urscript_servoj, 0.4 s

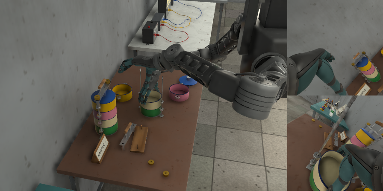R joints 14 37 -23 98 63 -65 -40, 504 -218 105, 1 1 -100, 52 86 1, 96, tips 15 -26 115, 21 119 115, 4 121 116, -13 121 113. L joints 131 60 -123 127 -128 43 -117, 550 157 475, 41 -8 -91, -82 40 -41, 96, tips 15 12 123, 21 -106 124, 4 -106 125, -13 -107 122. Torso joints 408. Base. Camera 430 1193 1125, 7 -81 -58, -100 -8 -1
servoj([0.2402, 0.6530, -0.4032, 1.7052, 1.0959, -1.1360, -0.6998]) # right
rq_move(0) # right
set_thumb([0.015, -0.026, 0.115]) # right
set_index([0.021, 0.119, 0.115]) # right
set_middle([0.004, 0.121, 0.116]) # right
set_ring([-0.013, 0.121, 0.113]) # right
servoj([2.2879, 1.0467, -2.1399, 2.2173, -2.2342, 0.7473, -2.0505]) # left
rq_move(0) # left
set_thumb([0.015, 0.012, 0.123]) # left
set_index([0.021, -0.106, 0.124]) # left
set_middle([0.004, -0.106, 0.125]) # left
set_ring([-0.013, -0.107, 0.122]) # left
set_torso([0.408])
set_base([0.000, 0.000, 0.0000])

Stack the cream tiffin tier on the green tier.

servoj([0.2584, 0.6746, -0.3889, 1.7570, 1.1075, -1.1804, -0.6558]) # right
set_thumb([0.015, -0.032, 0.112]) # right
set_index([0.021, 0.123, 0.112]) # right
set_middle([0.004, 0.124, 0.113]) # right
set_ring([-0.013, 0.125, 0.110]) # right
servoj([2.2876, 1.0462, -2.1396, 2.2173, -2.2347, 0.7474, -2.0496]) # left
set_base([0.000, 0.000, -0.0003])
